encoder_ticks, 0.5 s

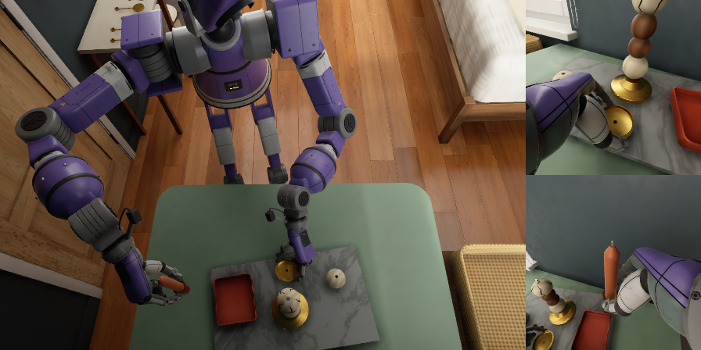R joints 119 59 -91 91 -93 44 -124, 630 -208 1076, 9 56 -82, 99 -16 -1, 12, tips 16 28 124, 16 65 125, 7 45 62, -11 43 56. L joints 52 21 -46 95 2 -60 93, 586 40 811, 29 -50 -81, -87 -50 0, 41, tips 14 -8 124, 14 -82 125, 6 -45 63, -10 -42 56. Torso joints 436. Base. Camera 813 16 1828, -48 1 -88, 19 98 -9
3407,2715,1018,3086,992,2551,637,12,16,28,124,16,65,125,7,45,62,-11,43,56,2641,2291,1530,3124,2069,1370,3109,41,14,-8,124,14,-82,125,6,-45,63,-10,-42,56,436,0,0,2048

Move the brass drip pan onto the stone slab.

3407,2715,1018,3086,993,2551,636,0,19,51,117,19,42,117,7,45,62,-11,43,56,2637,2289,1530,3117,2064,1377,3111,40,15,-7,124,15,-84,125,6,-45,63,-10,-42,56,436,0,0,2048
